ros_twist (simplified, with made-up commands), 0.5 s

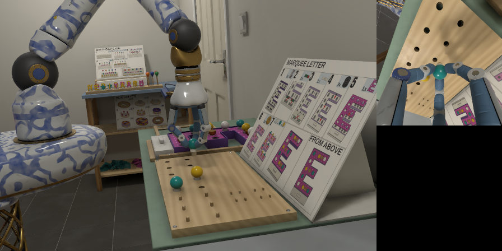R 340 -295 73, 0 0 -100, 94 -34 0, 19, tips 0 -17 145, 16 10 145, -15 9 145. Base. Camera -128 -1035 304, 51 83 -21, 84 -54 -7

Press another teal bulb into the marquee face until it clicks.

twist: {linear: {x: 0.173, y: 0.155, z: 0.015}, angular: {x: 0.00, y: 0.01, z: -0.15}}
gripper: {position: 0.004}
thumb: {thumb_x: 0.000, thumb_y: 0.003, thumb_z: -0.001}
index: {index_x: 0.000, index_y: 0.000, index_z: 0.000}
middle: {middle_x: 0.000, middle_y: 0.000, middle_z: 0.000}
cmd_vel: {linear: {x: 0.000, y: 0.000}, angular: {z: 0.000}}
